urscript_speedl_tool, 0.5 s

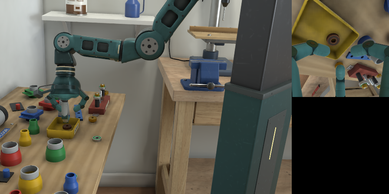R -241 447 1067, -3 95 32, -9 -32 94, 42, tips 0 -29 136, 25 14 137, -25 15 137. Base. Camera 501, 2 33 94, 100 -6 0

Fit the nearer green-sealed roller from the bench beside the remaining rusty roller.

speedl(in_tool([-0.021, 0.011, -0.095, 0.63, 0.03, 0.00]), a=5)
rq_move(193)
set_thumb([0.000, 0.004, -0.001])
set_index([-0.006, -0.004, -0.004])
set_middle([0.005, -0.003, -0.003])
set_base([0.000, 0.000, 0.000])
